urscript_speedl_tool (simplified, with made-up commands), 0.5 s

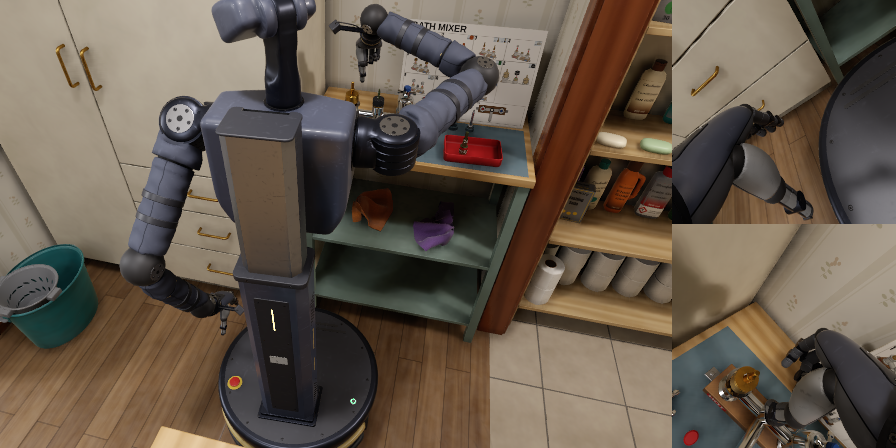R 86 626 1341, 0 100 0, -3 0 100, 30, tips 15 16 124, 15 78 125, 6 43 75, -10 40 66, -21 39 60. L -334 1264 901, 0 100 0, -16 0 -99, 96, tips 15 12 123, 21 -106 124, 4 -106 125, -13 -107 122, -28 -104 102. Base. Camera 1673, 1 68 73, 100 -1 0

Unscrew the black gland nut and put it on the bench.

right: speedl(in_tool([-0.069, -0.020, 0.011, 0.00, -0.01, -0.66]), a=5)
right: rq_move(175)
right: set_thumb([0.000, 0.000, 0.000])
right: set_index([0.000, 0.000, 0.000])
right: set_middle([0.000, 0.000, 0.000])
right: set_ring([0.000, 0.000, 0.000])
right: set_little([0.000, 0.000, 0.000])
left: speedl(in_tool([0.000, 0.000, 0.000, 0.00, 0.00, 0.00]), a=5)
left: rq_move(0)
left: set_thumb([0.000, 0.000, 0.000])
left: set_index([0.000, 0.000, 0.000])
left: set_middle([0.000, 0.000, 0.000])
left: set_ring([0.000, 0.000, 0.000])
left: set_little([0.000, 0.000, 0.000])
set_base([0.000, 0.000, 0.000])
